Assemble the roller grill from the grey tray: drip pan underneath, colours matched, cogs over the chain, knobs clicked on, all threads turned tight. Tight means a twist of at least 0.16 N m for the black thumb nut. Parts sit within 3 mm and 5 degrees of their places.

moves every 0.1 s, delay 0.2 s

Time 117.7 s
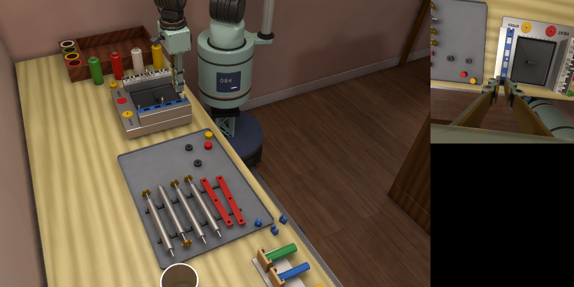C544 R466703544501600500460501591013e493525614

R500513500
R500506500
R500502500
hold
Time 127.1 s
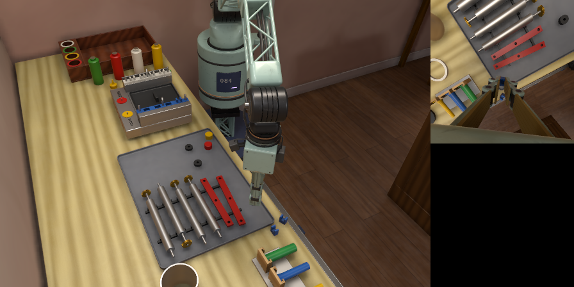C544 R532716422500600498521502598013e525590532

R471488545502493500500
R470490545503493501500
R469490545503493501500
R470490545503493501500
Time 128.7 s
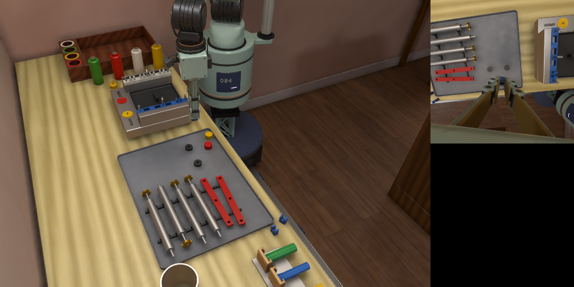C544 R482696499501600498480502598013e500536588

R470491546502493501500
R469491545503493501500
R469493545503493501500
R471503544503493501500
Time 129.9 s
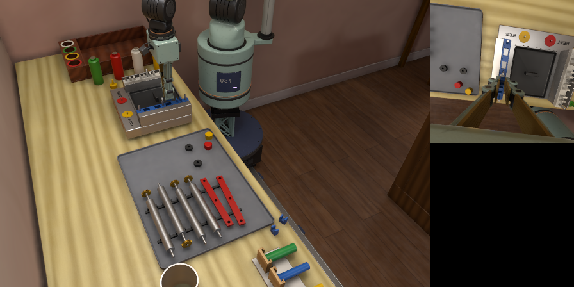C544 R456709540500600500460500592013e486530605

hold
hold
hold
hold
hold
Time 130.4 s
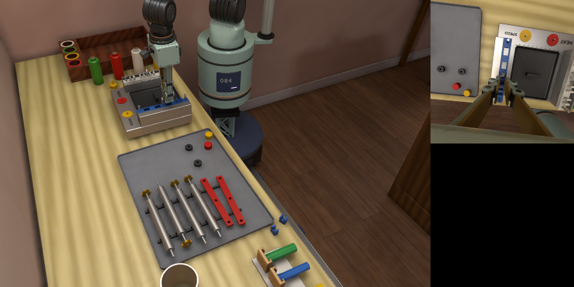C544 R456711540500600500460500592013e485531603

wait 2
R499501500
R499503500
R499505500
R500505500
R500505500
R500505500
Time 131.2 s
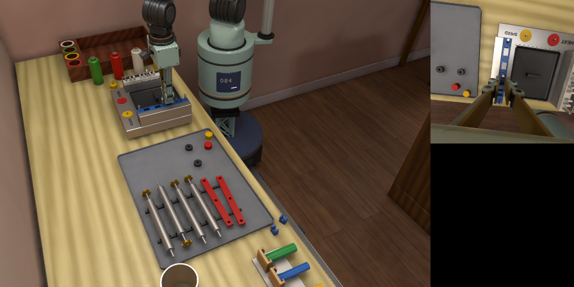C544 R455713540500600500460500592013e484531602

R500505500
R500504500
hold
hold
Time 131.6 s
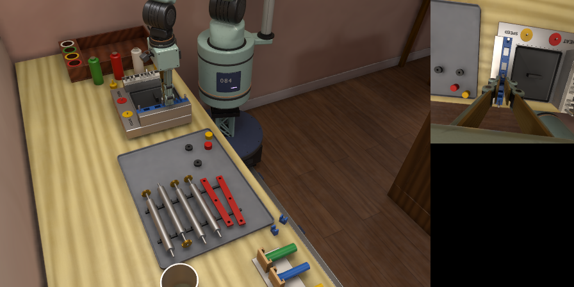C544 R455715540500600500460500592013e483532600

hold
R500500500500500500510
R500500500500500500509
hold
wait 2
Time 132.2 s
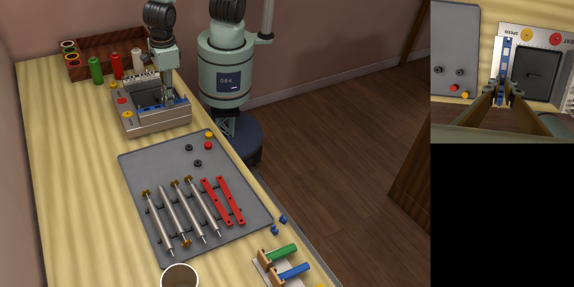C544 R455715540500600500460500592016e483533600

hold
R500497500
R500490500
R501479499
R502468497
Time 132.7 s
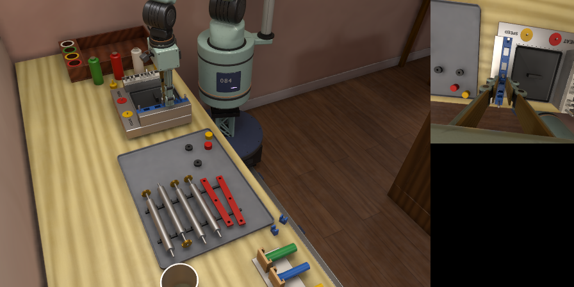C544 R455714540500600500460500592022e483532600

R507461490500501500500
R515461480500503500500
R523471468501507500506
R529486460501512499500
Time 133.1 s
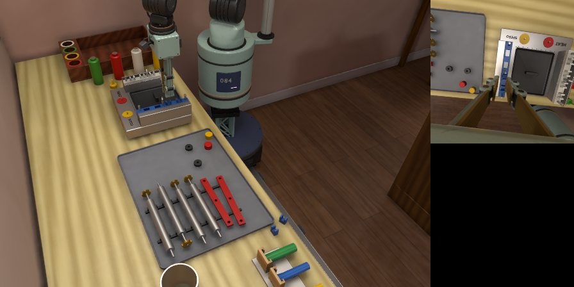C544 R457700537500600499461500592022e488528608

R532500455500514499500
R533506454499515499500
R533509454499515499500
R533510453499515499500
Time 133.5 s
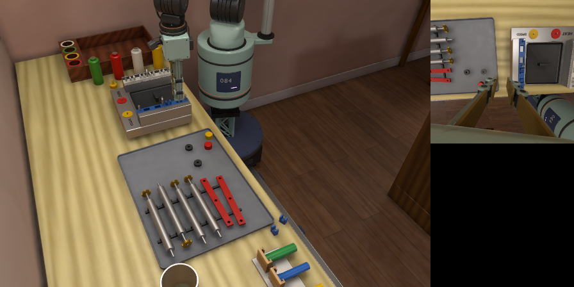C544 R469695521499600501477499597028e495529604

R534510454499515499500
R534510454498515499500
R533510454498515499500
R533509454498515499500
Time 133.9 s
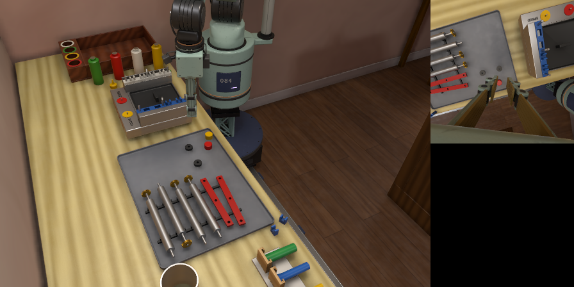C544 R483698501499600502500498600028e500535589

R533510454498516499500
R534510455498515499500
R533510454497515499500
R533510454497515499500
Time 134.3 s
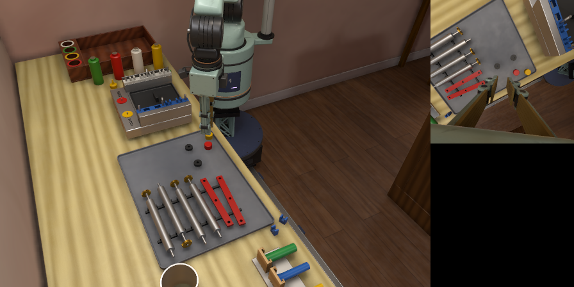C544 R497702482499600502522498597028e506544575

R533510454498515499500
R534511454498515499500
R533511454498515499500
R533510454498516499500
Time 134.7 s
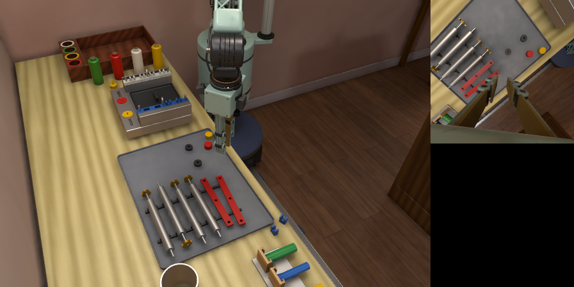C544 R510705463499600502543498590028e512554561

R533510454498516499500
R534510454497515500500
R534511454497515500500
R534511454498515499500
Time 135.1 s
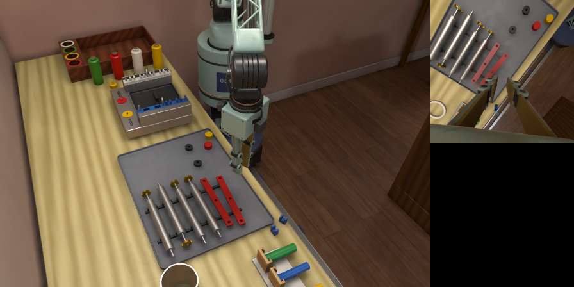C544 R524709444500600502563498578028e519568548

R533512454498515499500
R532513454497515499500
R531517457497514500500
R527522462498513500500
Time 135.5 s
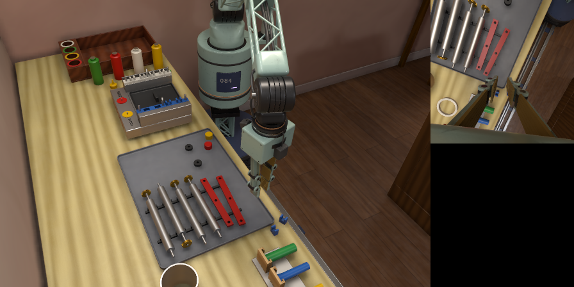C544 R538713424500600502578499562028e527585535

R521527471498510499500
R514528481498506499500
R507524490497503499500
R503518495
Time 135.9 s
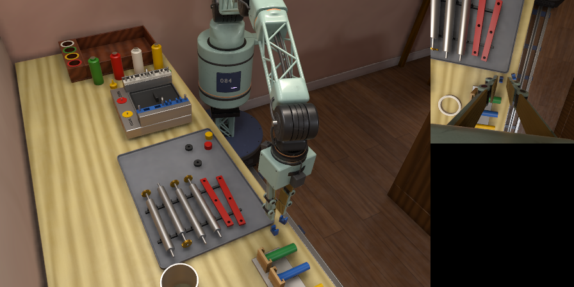C544 R548722410499600502588499548028e534607523

R500510498
R500504499
hold
hold
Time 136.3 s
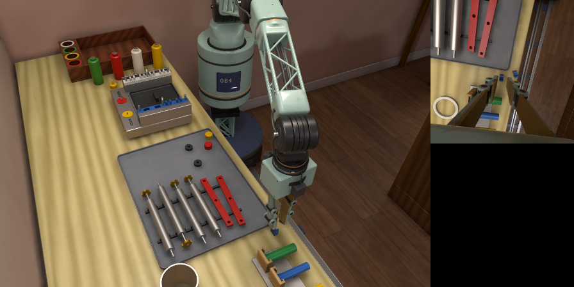C544 R549728408500600500588500547028e535612521

hold
hold
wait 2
R499506500
R499512500501500500500
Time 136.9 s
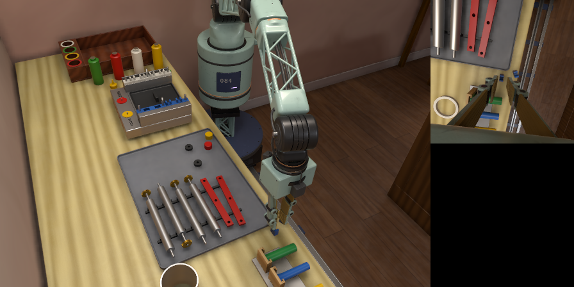C544 R549728408500600500588500547028e535611521

R499518500
R499519500
R499515500
R499511500
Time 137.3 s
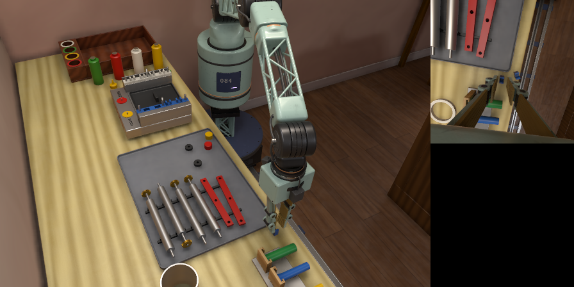C544 R549733408500600501588500547028e534614520

R500505500
hold
hold
R500500500500500500472
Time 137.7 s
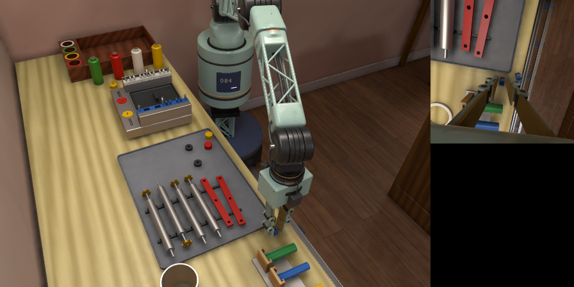C544 R548737408500600501588500547028e534616519

R500500500
hold
hold
hold
hold
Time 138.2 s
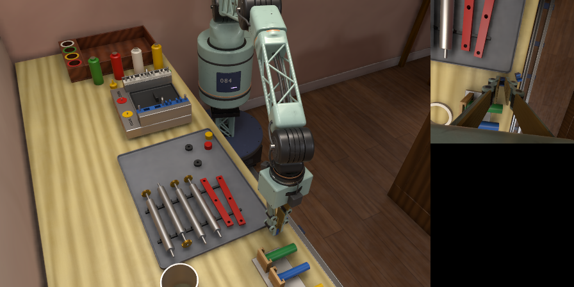C544 R549737408500600501588500547014e534616519

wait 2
R500493500
R500484500
R498471502
R495463506
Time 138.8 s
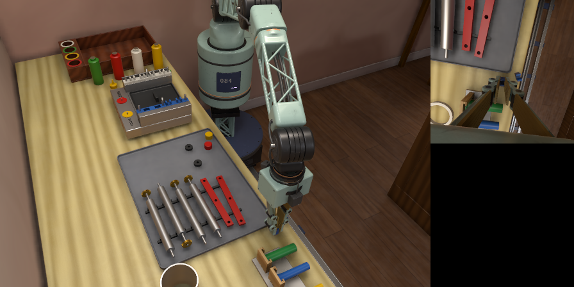C544 R549735408500600501588500547013e534615519

R487457514500497500500
R480457522501494500500
R472466530501490500500
R467476536502487501500
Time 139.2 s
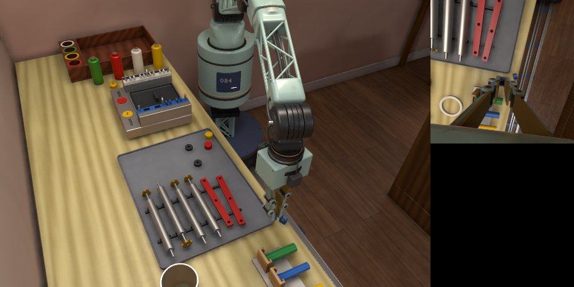C544 R545720412500600499587500549013e533604524

R463484540502485501500
R462488541502485500500
R461490541502485500500
R461491541502485501500
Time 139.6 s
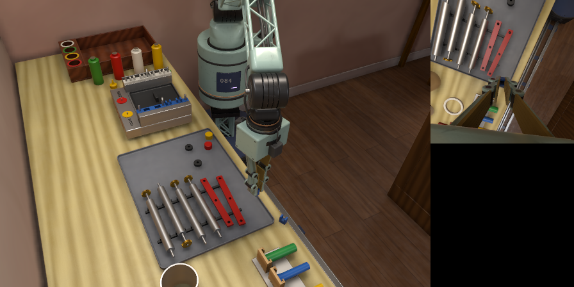C544 R531710428500600499576501565013e525583536

R462491541502485501500
R462491541502485501500
R461491541502485501500
R461491541502485501500
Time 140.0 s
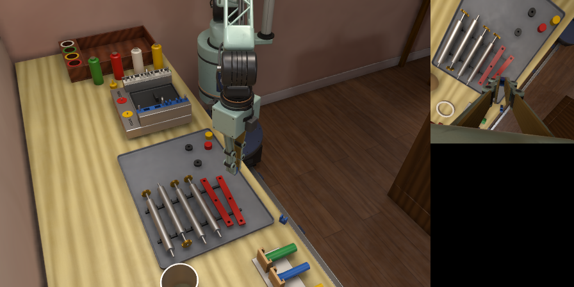C544 R515706445500600498559501580013e516567549

R461491541502486501500
R462491540503486501500
R462490540503485501500
R461491541502485501500
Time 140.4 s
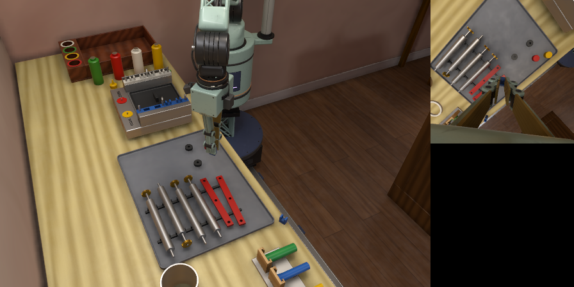C544 R498703463500600498541502591013e507554561

R461491541502485501500
R461491540502485501500
R461491540502485501500
R461491541502485501500
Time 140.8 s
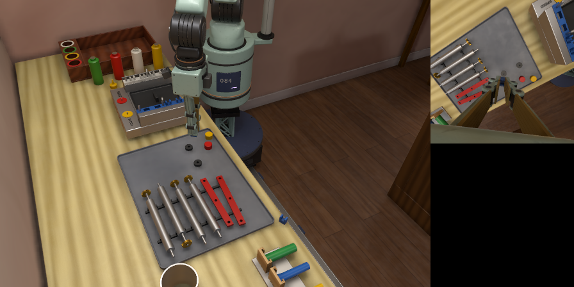C544 R482699481501600498519501598013e500545574

R461491540502485502500
R461491540502485502500
R461491540502485501500
R461491541501485501500
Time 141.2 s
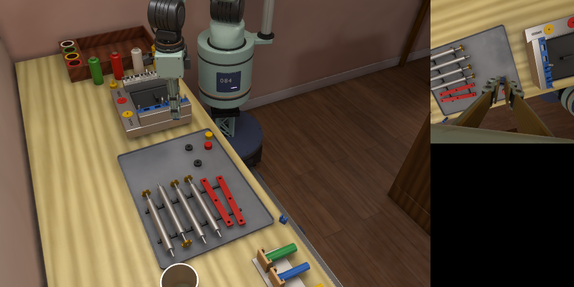C544 R466695498500600499497501600013e492538587

R461491541502486501500
R461493540502486502500
R462502539502486501500
R465513537502487501500
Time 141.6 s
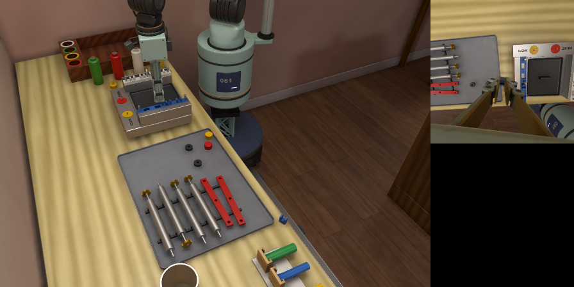C544 R450691516501600498475502597013e486532599

R472527528502492502500
R482537518502496502500
R491538508
R496532502
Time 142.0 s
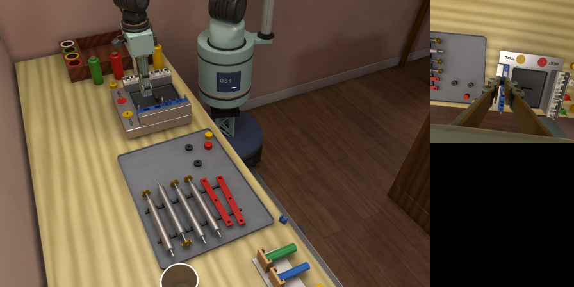C544 R437698530501600499461501592013e479531605

R499522500
R500514500
R500506500
hold
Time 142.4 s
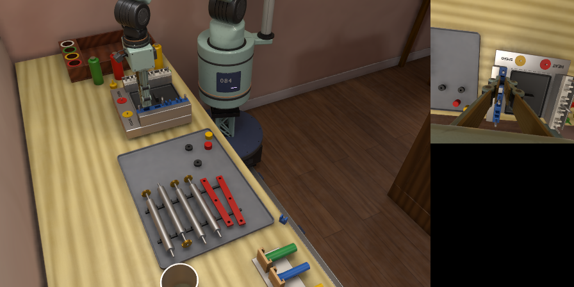C544 R435710531500600501460499592013e474536598

hold
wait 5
R499501500500500499500
R499503500
R499505500
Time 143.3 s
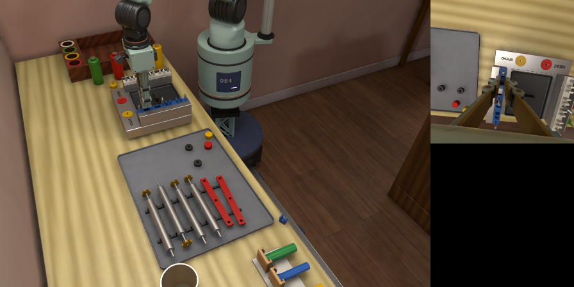C544 R435711531499600500460500592013e474536597

R500505499
R500500500
hold
hold
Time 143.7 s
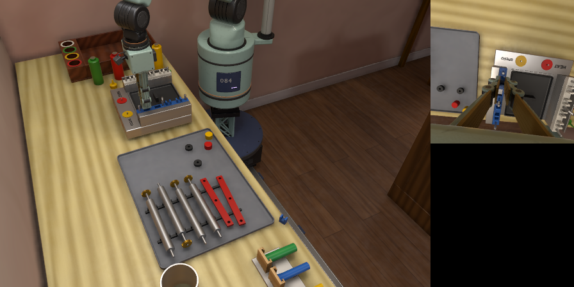C544 R435712531500600500460500592013e473537596

hold
hold
hold
hold
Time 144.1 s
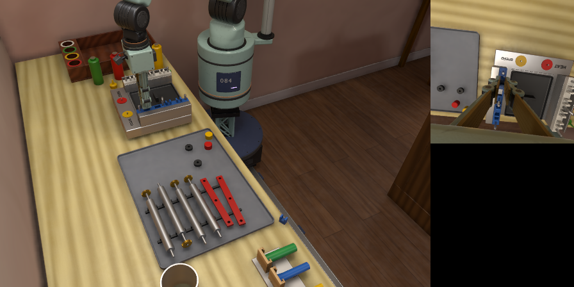C544 R435712531500600500460500592013e473537596

R500501499
R501501498
R501502499
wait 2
R499500501
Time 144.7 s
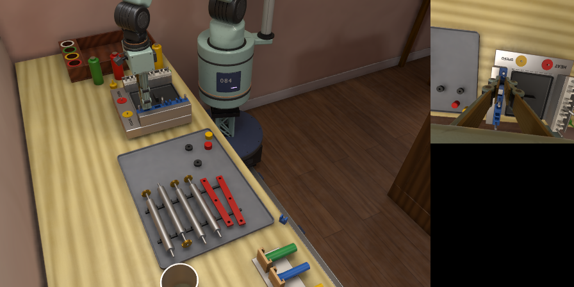C544 R435713531500600501460500592013e473537596

hold
R499500500500500500500
R500501499
R501503499
R501504500
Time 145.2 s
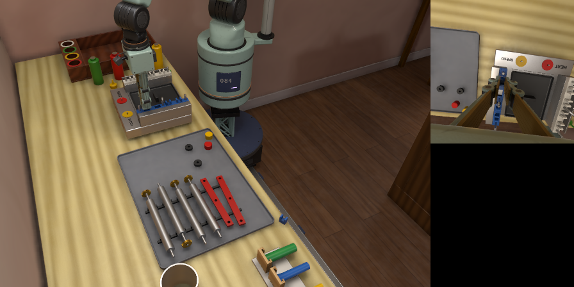C544 R435713531500600500460500592013e473537596

R500504500
R500504500
R500504500
R500503500
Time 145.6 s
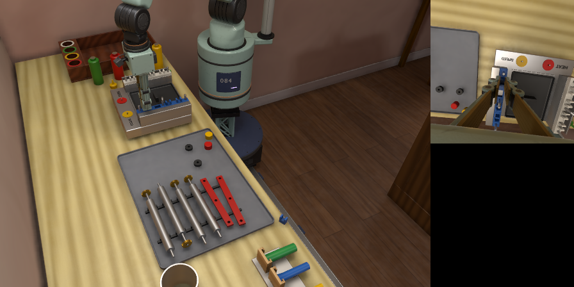C544 R435714531500600500460500592013e472538595

hold
hold
R500500500500500500510
R500500500500500500509
hold
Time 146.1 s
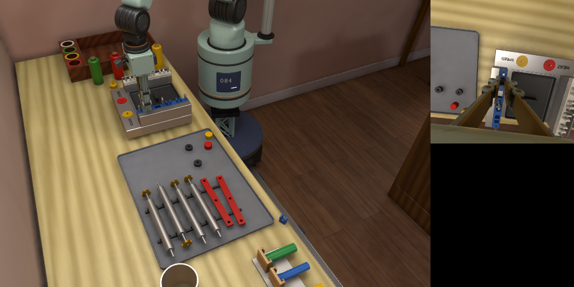C544 R435715531500600500460500592013e472538595

hold
R500499500
R500493500
R501485500
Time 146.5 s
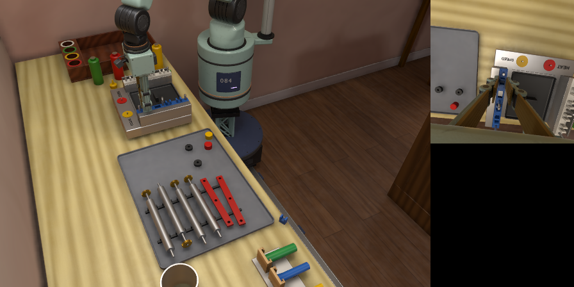C544 R435715531500600500460500592022e472538595

R502473499
R505465496
R513460488500501500500
R522464479500503500506
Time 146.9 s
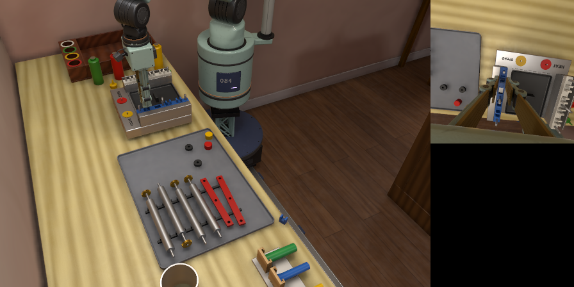C544 R435707530500600499460501592022e474536598

R532477470501506500500
R538491466501509499500
R540503463500510499500
R540506463499510499500
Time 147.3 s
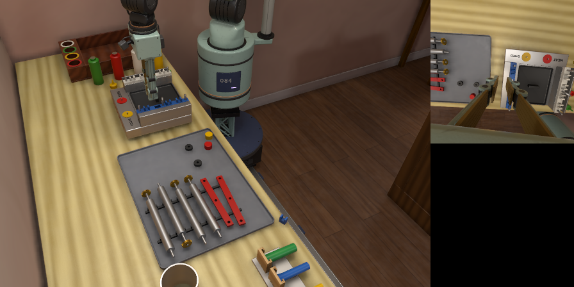C544 R446694521499600500466500594028e483531602

R541509462499510499500
R541509463499510499500
R541509464499510499500
R541509463499511499500
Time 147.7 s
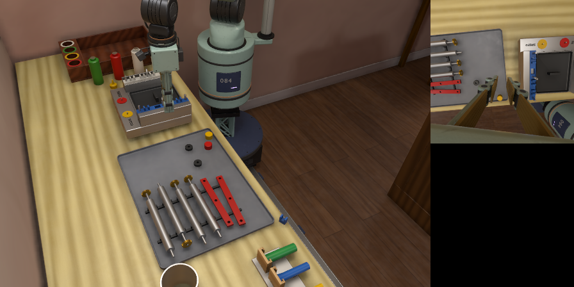C544 R462696505499600501481499598028e490535592

R541510463498511498500
R542510463498510498500
R541509463498510499500
R541509462498510499500
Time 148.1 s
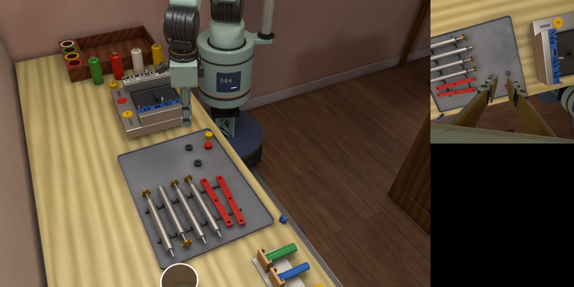C544 R479700490499600501496499600028e497541581

R541509463499510499500
R541509463499510499500
R541510463498510499500
R540509464498510499500
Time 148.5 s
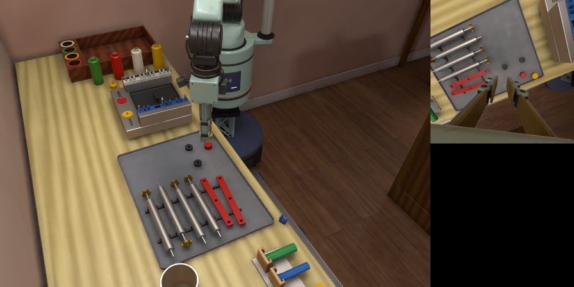C544 R496703474499600501511499599028e505548570

R540509464498511498500
R541509463498511499500
R540509463498510499500
R541509463498510499500
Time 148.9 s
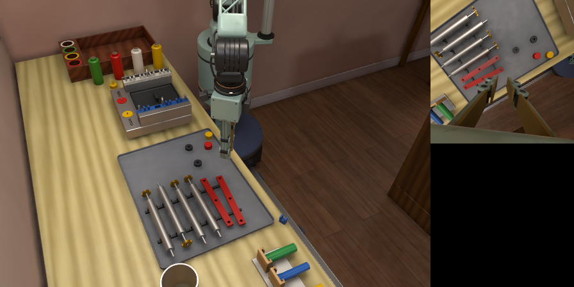C544 R513707459499600501527499596028e514557558

R540510463498510499500
R541510463498510499500
R540509463498510499500
R540509464498510499500
